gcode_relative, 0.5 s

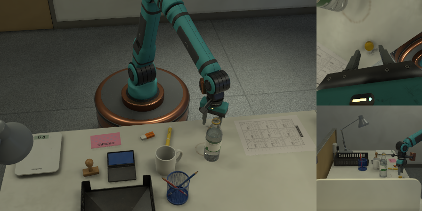R 701 249 49, 0 0 -100, -52 -86 0, 54. Camera 1861 -124 1191, -75 9 -66, 12 99 0

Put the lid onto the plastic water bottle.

G91 G1 X-1.0 Y0.4 Z-30.0 A0.4 B0.2 C0.5 S44.0
